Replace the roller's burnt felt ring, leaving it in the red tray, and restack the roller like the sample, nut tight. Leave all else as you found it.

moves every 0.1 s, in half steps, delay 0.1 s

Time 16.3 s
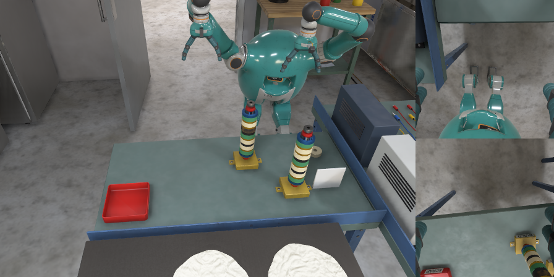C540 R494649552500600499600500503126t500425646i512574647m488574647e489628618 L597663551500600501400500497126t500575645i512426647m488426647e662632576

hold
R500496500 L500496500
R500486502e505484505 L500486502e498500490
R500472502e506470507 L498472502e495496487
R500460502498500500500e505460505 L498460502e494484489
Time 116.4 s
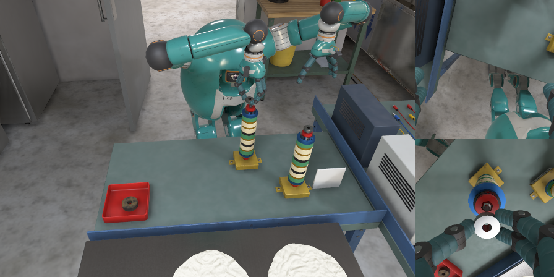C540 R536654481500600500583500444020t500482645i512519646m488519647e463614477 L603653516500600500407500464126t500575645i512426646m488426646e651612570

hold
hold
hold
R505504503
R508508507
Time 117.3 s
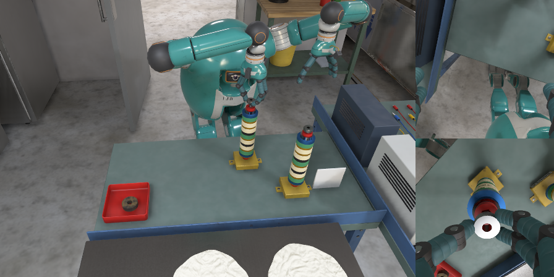C540 R537657483500600500583500444020t500482645i512519646m488519647e465614477 L603652516500600500407500464126t500575645i512426646m488426646e651612570

R500506500
R500502500500504500500
R500502502500528500500
R502502502500556500500
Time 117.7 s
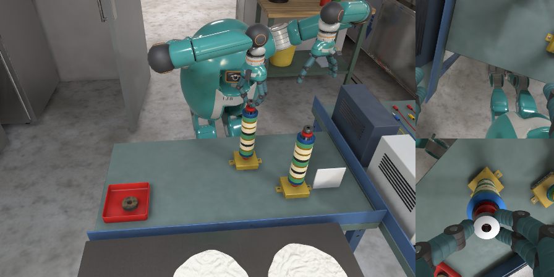C540 R537658483500600500582500443020t500481645i512518646m488518646e465615476 L603652516500600500407500464126t500575645i512426646m488426646e651612570

R502502502500584502500t500516494i500489497e497480507
R502502502500606502500
R502502502500616500500
R502502502500616500500e496478511
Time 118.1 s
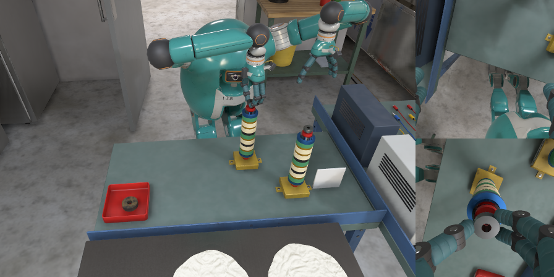C540 R538658483500600500539500408020t500481645i512518646m488518646e465612478 L603652516500600500407500464126t500575645i512426646m488426646e650612571

R502502502500616500500
R502502500500614500500e499472515
R502502500500614500500
R504502499500616500500
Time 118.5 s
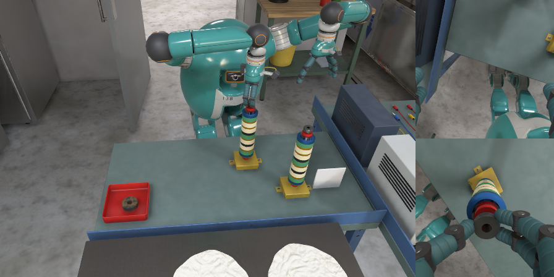C540 R538658484500600500457500410020t500481645i512518646m488518646e464607480 L603652516500600500407500464126t500575645i512426646m488426646e650612571

R502502498500616500500e501476514
R502502498500616500500
R502502498500616500500
R502502498500614500500e501476516
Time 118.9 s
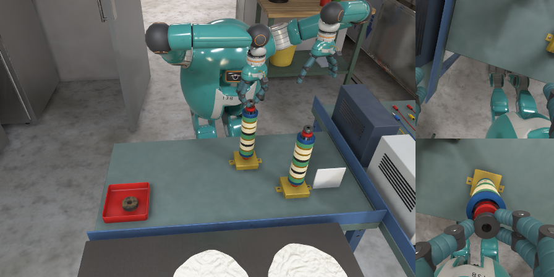C540 R538658483500600500404500473020t500481645i512518646m488518646e464601483 L603653516500600500407500464126t500575645i512426646m488426646e650612571

R500502498500614500500
R500502498498616500500
R500502498498616500500e503470522
R500502498500614500500
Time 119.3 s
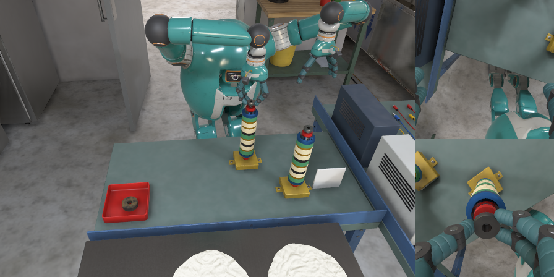C540 R538658483501600500416501554020t500481645i512519646m488518646e464596487 L603652516500600500407500464126t500575645i512426646m488426646e651612571

R498502498500616500500
R498502498500616500500e505472523
R498502498500616500500
R496502499498614500500
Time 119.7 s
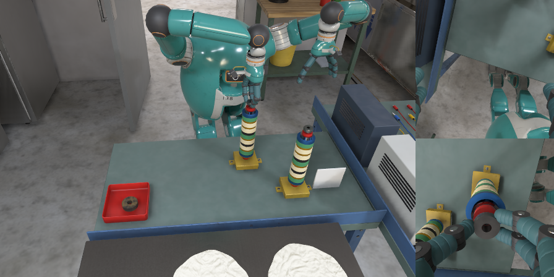C540 R538658483500600500485500599020t500481645i512519646m488518646e464590491 L603653516500600500407500464126t500575645i512426646m488426646e651612571

R496502501498614502500
R498502500500612502500e504488511
R498502500500598500500e497504496
R496502501500574500500
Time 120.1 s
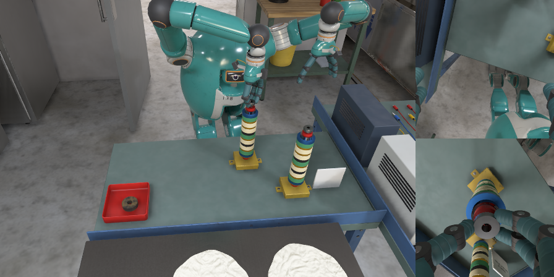C540 R538658483500600500563500577020t500481645i512518646m488518646e466586496 L603652516500600500407500464126t500575645i512426646m488426646e651612571

R498502500500542500500
hold
hold
hold
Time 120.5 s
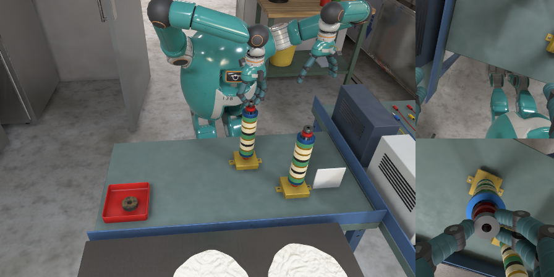C540 R537658483500600500586500550020t500481645i512519646m488518646e465586496 L603652516500600500407500464126t500575645i512426646m488426646e651612571

Rt500508497i500494498m500493498
Rt500499500i500499500m500499500
Rt500498500i500501500m500501500
Rt500498500i500503500m500503500
Rt500497500i500504500m500504500
Rt500495500i500505500m500505500
Rt500496500
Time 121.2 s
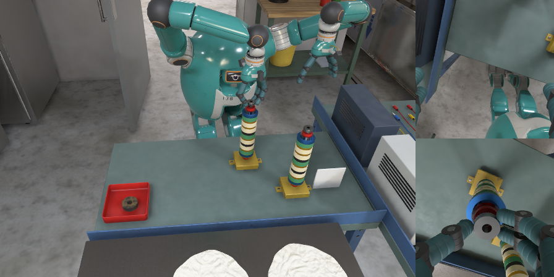C540 R537659483500600500586500551026t500478646i512522647m488522647e465586495 L603652516500600500407500464126t500575645i512426646m488426646e651612571

R500498500i500502500m500502500
hold
hold
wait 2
R500500500500486500500
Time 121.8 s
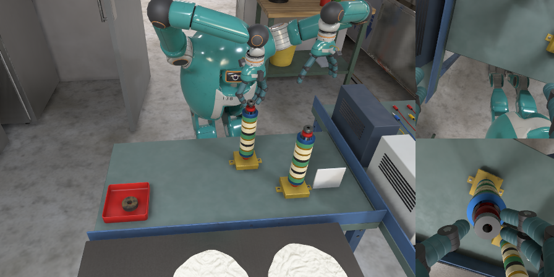C540 R537658483500600500586500551034t500474646i512525647m488525647e465586496 L603652516500600500407500464126t500575645i512426646m488426646e651612571

R500500500500458500500
R502500498500428500500
R502500498500404500500
R502500500500390500500
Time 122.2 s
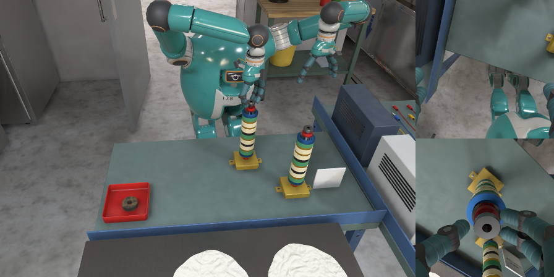C540 R537658483500600500561500579034t500474646i512525647m488525647e464588493 L603652516500600500407500464126t500575645i512426646m488426646e651612571

R502500500500386500500
R502500500500386500500e498524480
R502500500502386500500
R502500502502386500500
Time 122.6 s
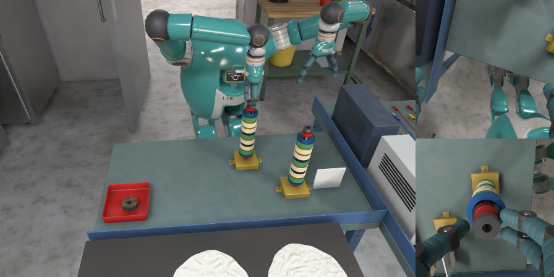C540 R538658482500600499482501598034t500474646i512525647m488525647e463594488 L603652516500600500407500464126t500575645i512426646m488426646e650612571

R502502502500384500500e501524484
R502500502500384500500
R503500504500384500500
R502500502500386500500
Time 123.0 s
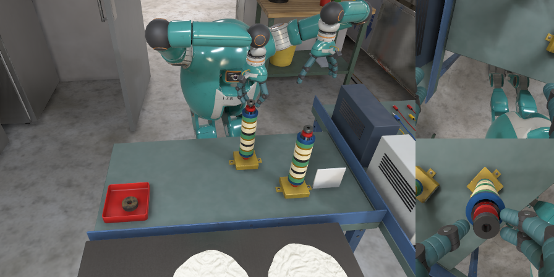C540 R538658483500600500414500552034t500474646i512525647m488525647e463600485 L603653516500600500407500464126t500575645i512426646m488426646e651612570

R500502502500384500500e501520487
R500500502502384500500
R498500502502386500500
R498500502500386500500
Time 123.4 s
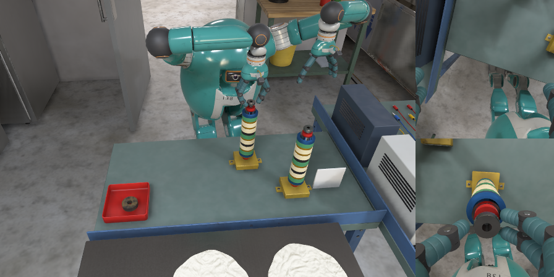C540 R538658483500600500405500470034t500474646i512525647m488525647e464605481 L603652516500600500407500464126t500575645i512426646m488426646e650612571

R498500502500386500500e502520489
R498500502500386500500
R498500500500384500500
R498502500502384500500e504522489
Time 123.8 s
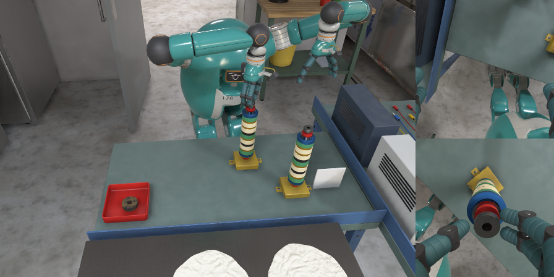C540 R538658484500600500459500409034t500474646i512525647m488525647e464610479 L603652516500600500407500464126t500575645i512426646m488426646e650612571

R498500500502386500500
R498500500500386500500
R498498500500384500500
R498500498500394500500t500505500i500495500m500494500e505518493
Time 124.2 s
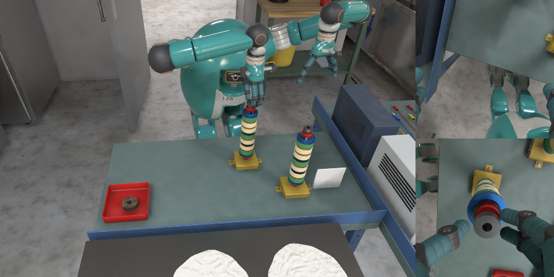C540 R538658484500600500541500409034t500474646i512525647m488525647e465615476 L603652516500600500407500464126t500575645i512426646m488426646e651612570

R500500498500414500500
R500500500500442500500t500505500i500495500m500494500
R500502500500472500500t500505500i500495500m500499500
Rt500505500i500498500
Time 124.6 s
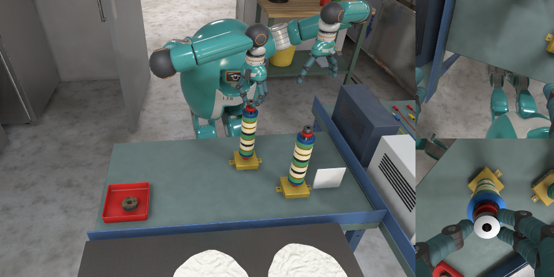C540 R537658483500600500583500444024t500479646i512521647m488520647e466619475 L603652516500600500407500464126t500575645i512426646m488426646e651612571

Rt500505498i500496498m500495498
R500502500500516500500t500514494i500488496m500486496
R500502500500544500500t500523489i500481492m500479492
R500500502500574500500t500525487i500480492m500478491e497482507
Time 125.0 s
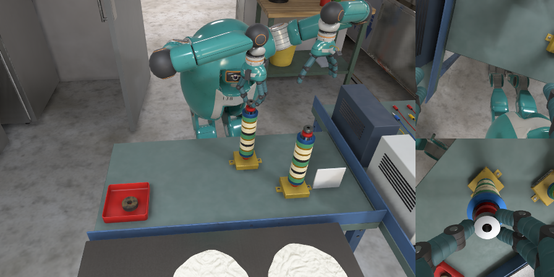C540 R537658483500600500579500438021t500482645i512519646m488519647e466619475 L603652516500600500407500464126t500575645i512426646m488426646e651612571

R502500502500600502500i500480492m500478491
R502500502500612500500
R502498500500616500500e494472511
R502500500500618500500t500524488
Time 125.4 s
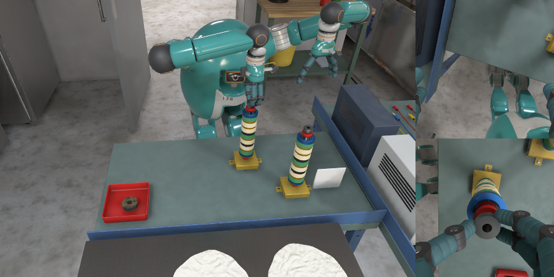C540 R538658484500600500517500401019t500482645i512518646m488519646e465615476 L603652516500600500407500464126t500575645i512426646m488426646e651612570

R502500500500618500500
R502500500500618500500
R502500500500618500500e495474513
R502500498498618500500
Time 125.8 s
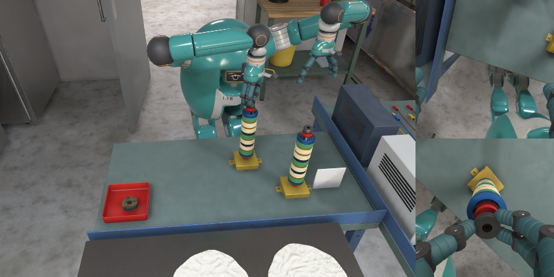C540 R538658484500600501436500423019t500482645i512518646m488519646e464610478 L603653516500600500407500464126t500575645i512426646m488426646e651612571

R502498498498618500500
R500498498500618500500e499474515
R500500498500620500500
R500500498500618500500
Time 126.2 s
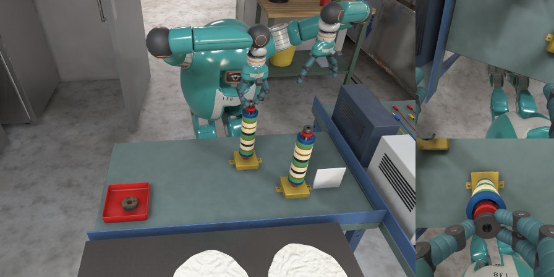C540 R538658483500600500400500499019t500482645i512518646m488519646e464605481 L603652516500600500407500464126t500575645i512426646m488426646e651612570

R498498498498618500500e497476515
R498498498498618500500
R498500498498618500500e498472519
R498500498500618500500
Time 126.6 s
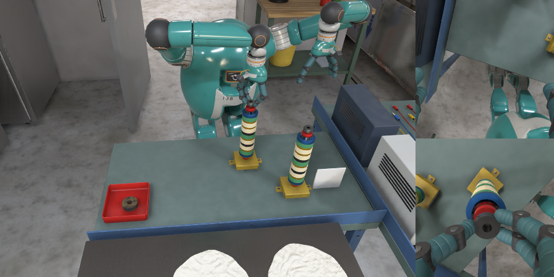C540 R538658483500600500435500576019t500482645i512518646m488519646e464599485 L603652516500600500407500464126t500575645i512426646m488426646e650612571

R498498500500620500500e501470522
R498500500498618500500
R498500500498618500500
R496498501500618500500e501470524
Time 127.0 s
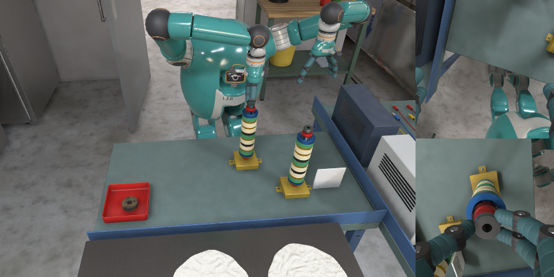C540 R538659482500600500516500599019t500482645i512518646m488519646e464593489 L603653516500600500407500464126t500575645i512426646m488426646e651612570

R498500500500618500500
R498500502498608500500
R498498502498590500500
R498498500500560500500
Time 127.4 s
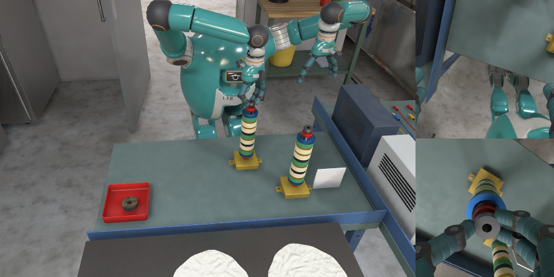C540 R537659483500600499583500556019t500482645i512518646m488519646e465588494 L603652516500600500407500464126t500575645i512426646m488426646e650612571

R500498500500526500500
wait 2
R500500500500500500500
hold
Rt500513495i500490497m500489496
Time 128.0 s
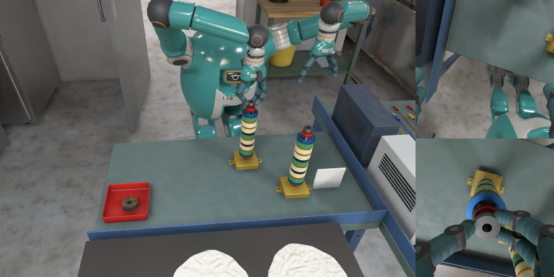C540 R537659483500600500592500540019t500482645i512518646m488519646e465586495 L603652516500600500407500464126t500575645i512426646m488426646e650612571

R500498500t500500501i500499500m500499500
Rt500499500i500501500m500501500
Rt500498500i500503500m500503500
Rt500497499i500503500m500503500
Ri500503500m500503500
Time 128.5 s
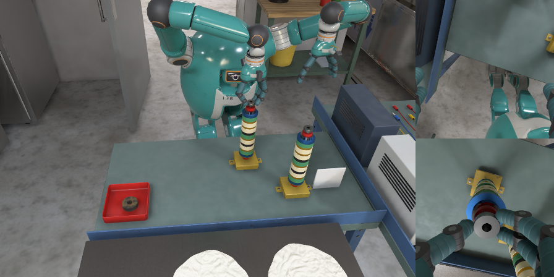C540 R537658483500600500592500540024t500480645i512521647m488521647e465586495 L603652516500600500407500464126t500575645i512426646m488426646e651612571

hold
Rt500498500m500502500
Rt500498501i500501500
Rt500498501
Ri500501500
Rt500499500
R500500500500484500500
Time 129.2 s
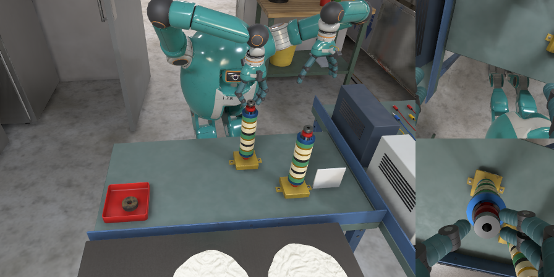C540 R537658483500600500592500540032t500475646i512524647m488525647e465586495 L603652516500600500407500464126t500575645i512426646m488426646e651612571

R500500498500458500500
R500500498500428500500
R502500498500402500500e496520482
R502500500500388502500
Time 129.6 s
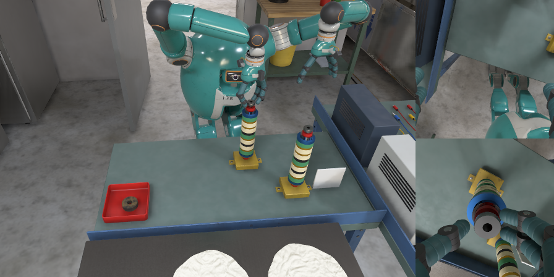C540 R537658483500600499576500565033t500475646i512524647m488525647e464588493 L603652516500600500407500464126t500575645i512426646m488426646e651612571

R504500499500382500500
R502500500502382500500
R502500500502382500500e498526480
R502500502500382500500
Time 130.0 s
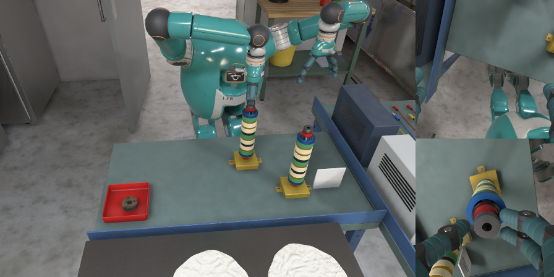C540 R538658483500600500503500600033t500475646i512524647m488525647e464594488 L603652516500600500407500464126t500575645i512426646m488426646e651612571

R502500502500382500500
R502500502500382500500e500526482
R502500502502382500500
R500500502500382500500e499522486
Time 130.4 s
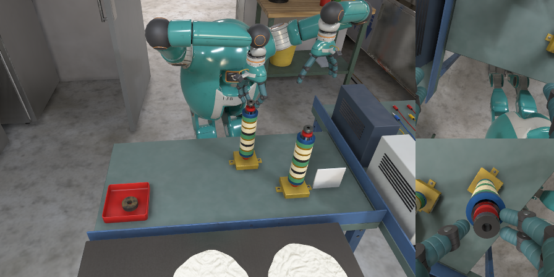C540 R538658483500600500425500566033t500475646i512524647m488525647e464600484 L603652516500600500407500464126t500575645i512426646m488426646e651612571

R500502502500382500500
R501500504500382500500
R501500504502382500500e501522487
R500500502502382500500
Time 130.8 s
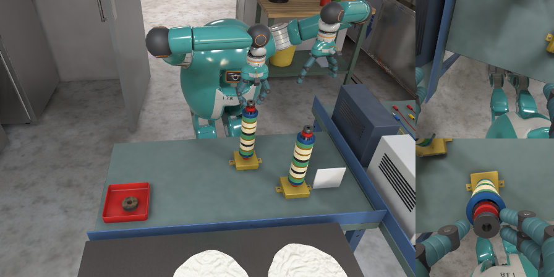C540 R538658483500600500401500486033t500475646i512524647m488525647e464605481 L603652516500600500407500464126t500575645i512426646m488426646e651612571

R498500500500382500500
R498502502500382500500
R498500502500382500500e502520489
R498500500502382500500
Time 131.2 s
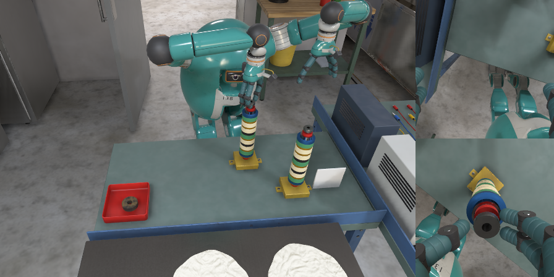C540 R538658484500600500447500415033t500475646i512524647m488525647e464611478 L603652516500600500407500464126t500575645i512426646m488426646e650612571

R498500500502384500500
R498502498500384500500e506522491
R498500498500382500500
R498500498500392500500t500505500i500495500m500494500
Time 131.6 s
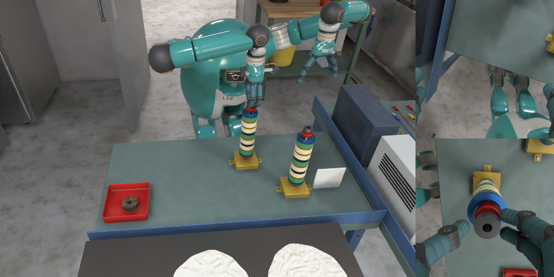C540 R538658484500600500530500405033t500475646i512524647m488525647e465615476 L603653516500600500407500464126t500575645i512426646m488426646e650612571

R498500498500410500500
R498500500500440500500t500505500i500495500m500494500e504508497
R500500500500472500500t500505500i500495500m500498500
Rt500505500i500499500
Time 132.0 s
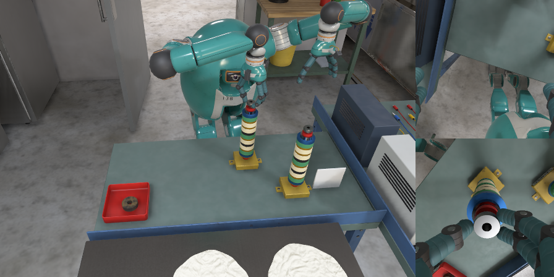C540 R537658483500600500582500442024t500479646i512521647m488520647e466619475 L603652516500600500407500464126t500575645i512426646m488426646e651612571

Rt500505498i500496498m500495498
R500502502500516500500t500514494i500488496m500487496
R500502502500544500500t500523489i500480492m500479492
R502500502500574500500t500525487i500479492m500478491
